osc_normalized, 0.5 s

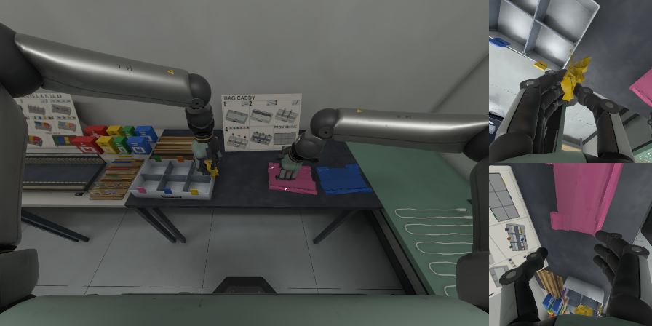R 575 -159 903, 42 10 -90, -91 0 -42, 74, tips 0 -47 145, 23 46 147, 0 46 147, -23 45 147. L 535 135 945, -1 4 -100, 40 -91 -4, 1, tips 0 11 145, 23 -11 147, 0 -9 147, -23 -10 147. Base. Head 0 49. Camera 134 0 1430, 66 0 -76, 0 -100 0

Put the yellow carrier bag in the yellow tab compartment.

[0.000, 0.000, 0.000, 0.000, 0.000, 0.000, -0.18, 0.000, 0.000, 0.000, 0.000, 0.000, 0.000, 0.000, 0.000, 0.000, 0.000, 0.000, 0.000, 0.039, 0.343, -0.025, 0.307, 0.072, -0.452, 1.00, 0.000, 0.000, 0.000, 0.000, 0.000, 0.000, 0.000, 0.000, 0.000, 0.000, 0.000, 0.000, 0.000, 0.000, 0.000, 0.000, 0.000]
